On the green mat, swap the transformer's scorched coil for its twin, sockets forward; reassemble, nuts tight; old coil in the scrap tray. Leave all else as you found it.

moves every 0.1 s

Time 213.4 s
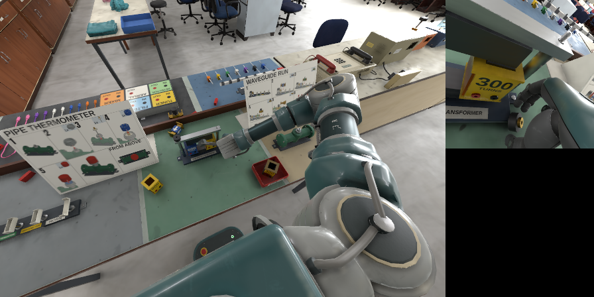C558 R502659347497600500510500599043t514518624i524576625m507576625r490540566l478539560e570565327 E476557

hold
Rt501504500i500496500m500496500
Rm500495500
Rt500504500i500496500
Rt500504500i500496500m500495500
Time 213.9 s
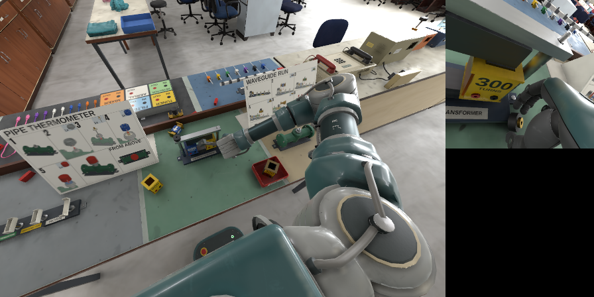C558 R502659347497600500510500599035t515522624i524571625m507571625r490540566l478539560e570565327 E476557

Ri500496500m500495500
Rt500503500i500496500m500495500
Rt500503500i500496500m500495500
Rt500503500i500496500m500495500
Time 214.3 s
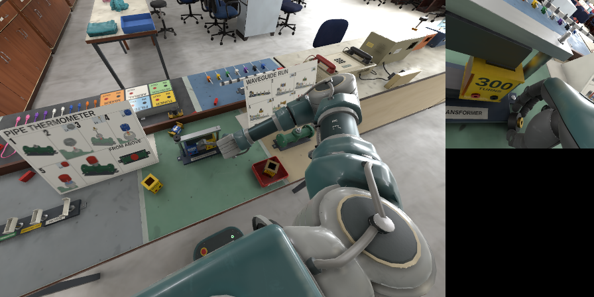C558 R502659347497600500510500599026t515525624i524566625m507566625r490540566l478539560e570565327 E476557

Rt500499500i500496500m499500500
Ri500496500
Ri500496500
Rt500502500i499500500m500499500
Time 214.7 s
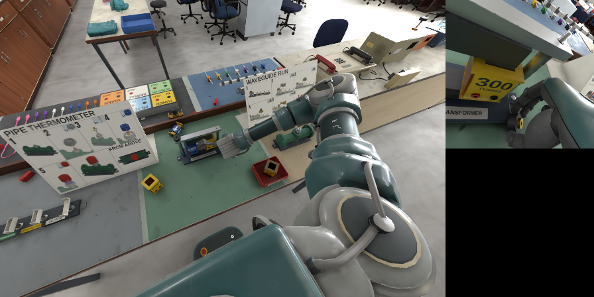C558 R502659347497600500510500599026t515523624i524563625m506566625r490540566l478539560e570565327 E476557

Rt501507499i499499499m500496499r500500499l501500499
Rr500500497l501500497
R500497498t500507499i500497499
R503491498t500507498i500496499m500496498r500500497l501500497
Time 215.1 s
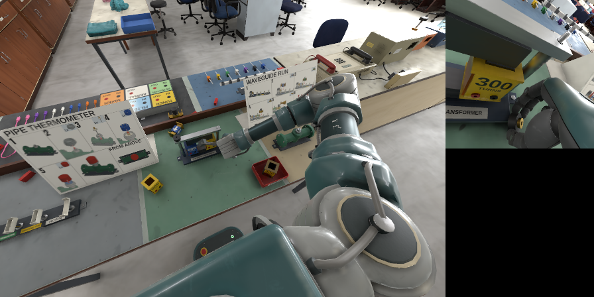C558 R502658347498600500510500599024t515525624i524564625m506564625r490540563l479539557e570565327 E476557

R504487497500502500500t500509498i500495499r500500497l501500498
R504487493500507500500m500495498l501501498
R502489488500512500500t501510498r500500497l500500498e495496503
R500490483500516499500i499495499l500500498e489501505
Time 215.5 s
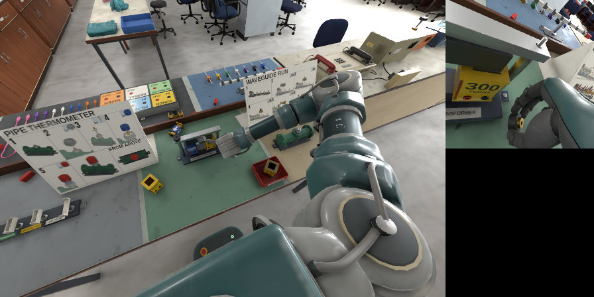C558 R504653344497600500522500598023t515526624i524563625m506564625r490540560l479540554e571563326 E476557

R499491481500519499500m500495499r500501497l500500498e486503506
R499492479499521499500t501512497m500494498l500501498e484508505
R499491479499522499500t501513497i499494498m500493498r500501498
R499492478500523498500t501514497r500501498l500501499
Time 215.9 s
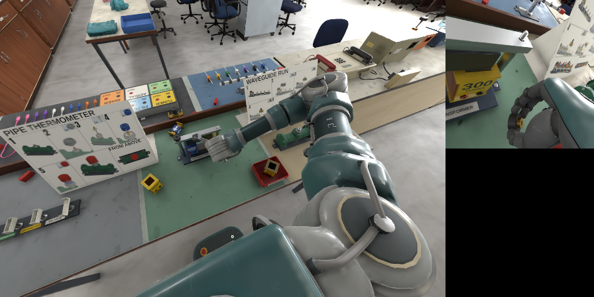C558 R504650336499600500549500587022t515526624i524562625m506564625r490541557l478540552e565565329 E476557

R497493478501526498500i499493498r500501499l500501499
R494496477503530499500r500501499e472514506
R493498477504533500500e465505508
R492499478506534500500e461497509
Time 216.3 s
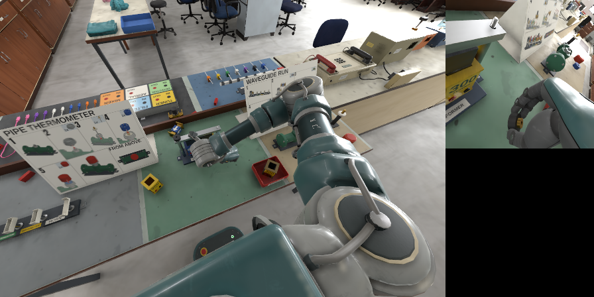C558 R503648328501600505580497559022t515526624i524562625m506564625r490542556l478541551e554569331 E476557

R492498478506535500500m500492497r499501499e460491508
R492498477506535500500e462489506
R493499477506535501500e467485505
R493499478506535502500e474487503
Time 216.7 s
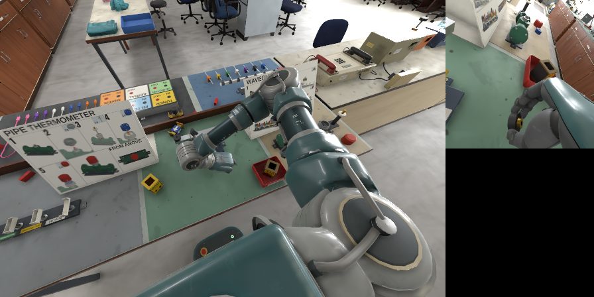C558 R500648319505599512599494515022t515526624i524562625m507564625r489542556l478541551e539565334 E476557

R493499478507536503500e486497501
R493499478507535504500e496506499
R493500479508533502500
R493503482509531497500
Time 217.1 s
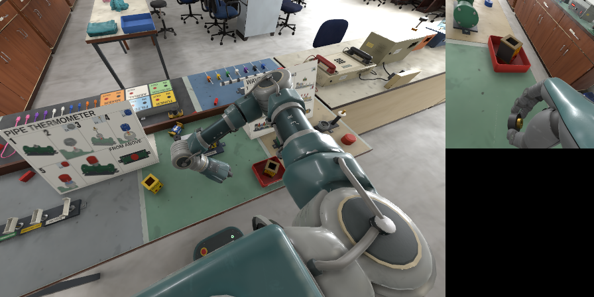C558 R498648311509598520595497467022t515526624i524562625m507564625r489542556l478541551e535566334 E476557

R493507484510528491500e476507498
R493509486511526487500e468504497
R493509488512524486500
R495510488513522486500
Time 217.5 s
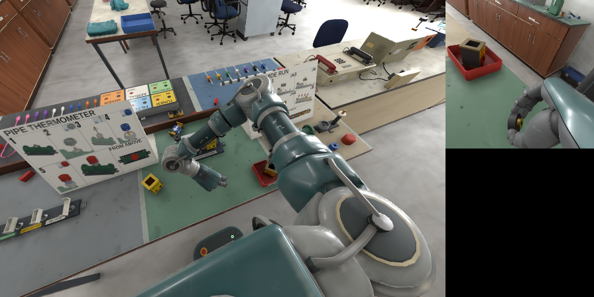C558 R496651307534590527576490435022t515526624i524562625m507564625r489542556l478541551e524570332 E476557

R497510489514520487500
R496509489515519488500
R495509489515517489500
R495508490515516490500t502515496i499494498m499493497r500501500
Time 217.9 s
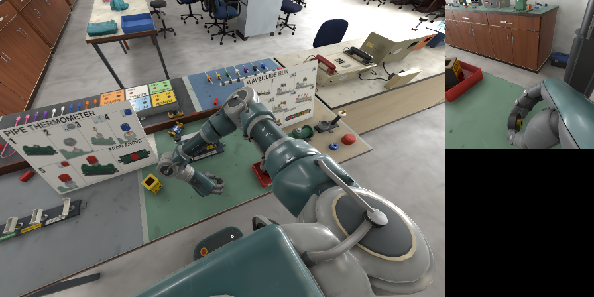C558 R496654303556576533555495417022t515526624i524562625m507564625r489542556l478541551e516576329 E476557

R497507492513512492500
R499504495508507496500
hold
hold
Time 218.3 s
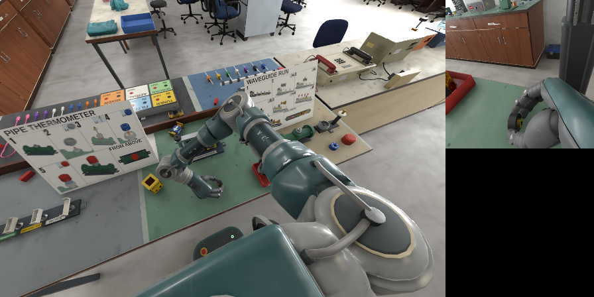C558 R496656302563569534547500412022t515526624i524562625m506563625r490543556l478541551e513579327 E476557

hold
R499501499
R499503499500500499500
R499505499
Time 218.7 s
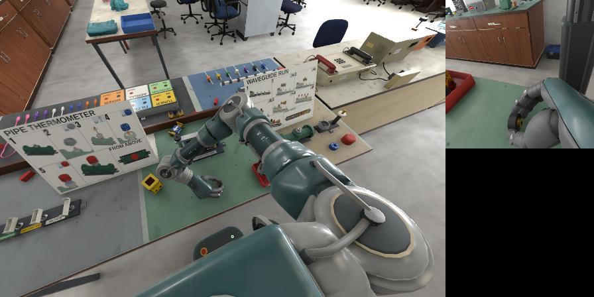C558 R495656302564569534548500412022t515526624i524562625m506563625r490543556l478541551e513579327 E476557

R499505499501500498500
R499505499
R500505498501500499500
R500505499501500499500
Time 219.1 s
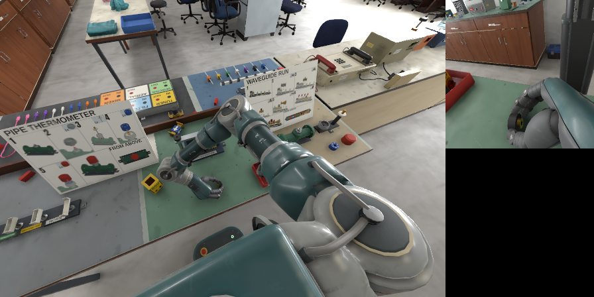C558 R496659302565568535547500412022t515526624i524562625m506563625r490543556l478541551e511581326 E476557

R500504499
hold
hold
R500501499
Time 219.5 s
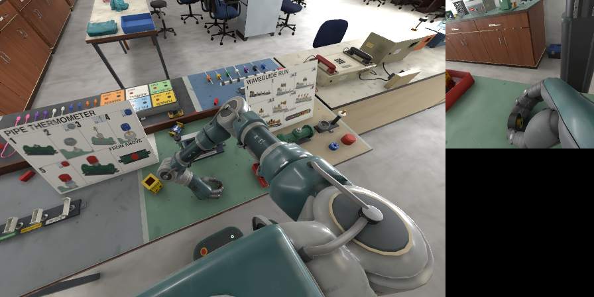C558 R495659302565567535548500412022t516526624i524562625m506563625r490543556l478541551e511581326 E476557

hold
hold
Rt500507498i499497499m500496499
Rt499500500i500499500m500499500
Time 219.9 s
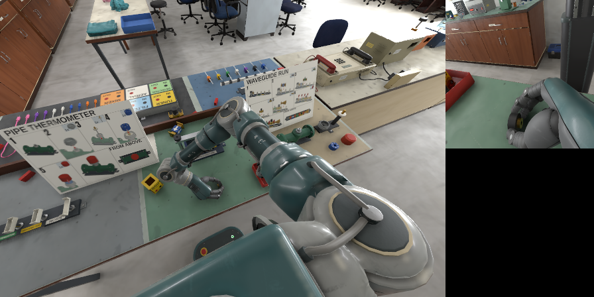C558 R495659302565567535548500412023t516526624i524563625m506564625r490543556l478541551e511581326 E476557

Rt500499500i500501500m500501500
Rt500499500i500502500m500502500
Rt500498500i500503500m500502500
Rt500498500i500503500m500503500
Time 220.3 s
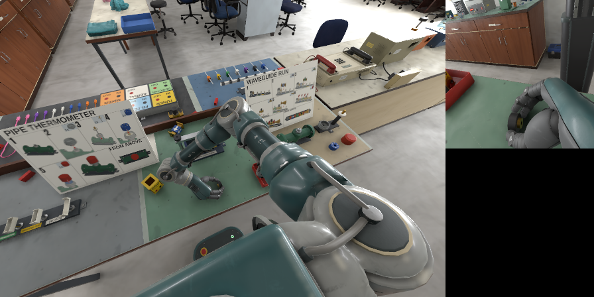C558 R495659302565567535548500412027t516523624i524565625m506565625r490543556l478541551e511581326 E476557

Rt500492500i500510500m500511500r500498503l500499502
Rt500492500i500511500m500515500r500497504l501498505
Rt500495500m500515500r500498507l500499504
Rm500511500
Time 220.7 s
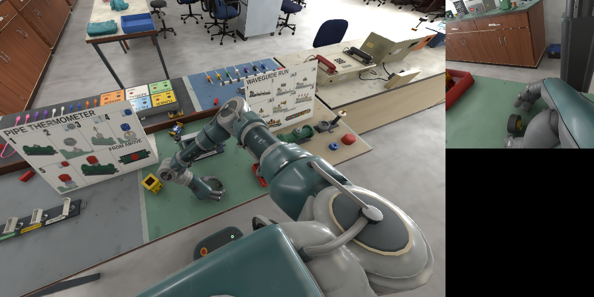C558 R495659302565567535548500412047t515516624i524576625m506580625r490540562l478540555e511581326 E476557

Rr500500504l500500502
Rm500503500
R500499499498499503500m500500501r500500502l501500502
R501496500495499509500m500498500r500500502l501500502
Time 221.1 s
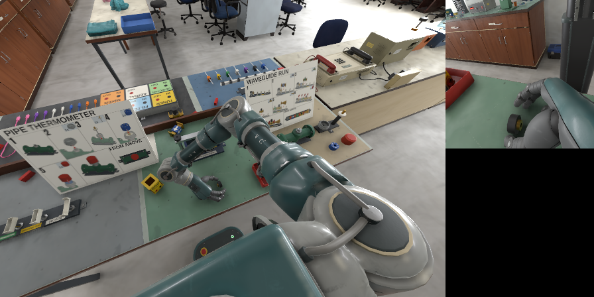C558 R496659302563570534548500412049t515516624i524577625m507584625r490540565l478540558e511581326 E476557

R502494502492499515500m500497500
R503493503490498518500m500495500
R504493503489497520500l500499501
R503492502489497521500m500497500
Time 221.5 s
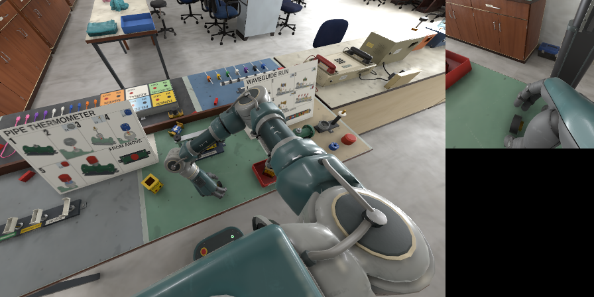C558 R496657302542587525551500414046t515516624i524577625m506579625r490540566l478539559e523576331 E476557

R503493502488498522500
R504496502487499522500m500499500
R505498503486500523500
R505499502486500523500
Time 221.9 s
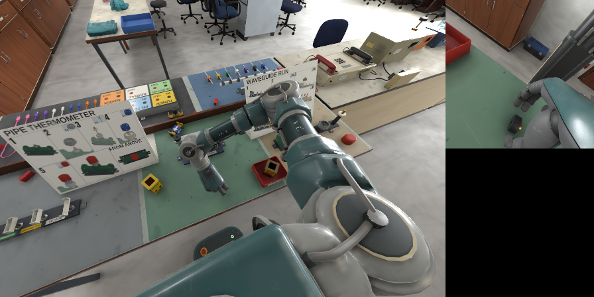C558 R496656303512599507552500414046t515516624i524577625m506577625r490540566l478539559e542573332 E476557

R504500501486500524500
R504501501486500524500
R504501502486500523500
R504501502486500523500
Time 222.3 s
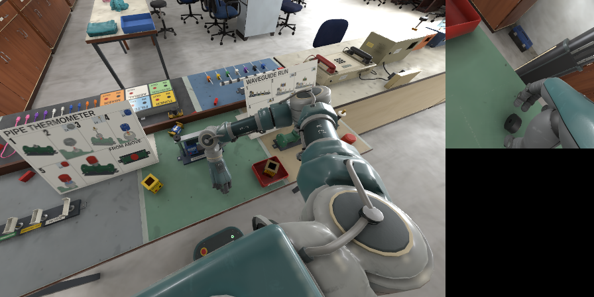C558 R496656303480597488552500414046t515516624i524577625m506577625r490540566l478539559e561574329 E476557

R504502501487500523500
R504503501487500522500
R504504500487499521500
R503505501488499521500
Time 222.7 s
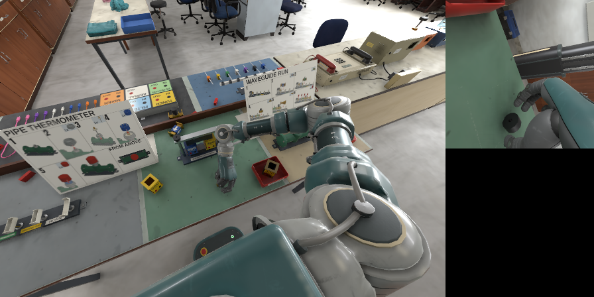C558 R497657304452583471552500414046t515516624i524577625m506577625r490540566l478539559e572577323 E476557

R502506500489500520500
R502506500490500518500
R501504500492500513500
hold
